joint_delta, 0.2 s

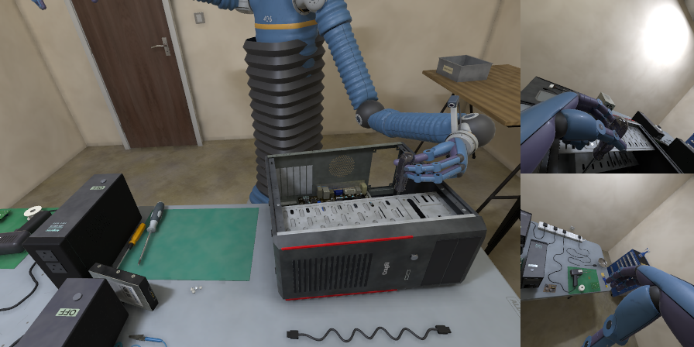R joints 106 19 -84 75 -109 84 -124, 870 12 627, 0 0 -100, 100 0 0, 116, tips 15 -27 139, 23 111 142, 6 111 142, -11 112 137. L joints 0 29 62 84 87 -65 16, 487 883 237, 78 -60 -18, -62 -78 -6, 29, tips 16 -19 145, 24 -63 142, 6 -63 142, -10 -36 58. Torso joints 473. Camera 1057 1096 598, -50 -67 -55, -76 64 -9

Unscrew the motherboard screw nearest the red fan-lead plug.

R500500500499500500499500 L490440502590368611603485t500476499i498513495m499514493r500500500
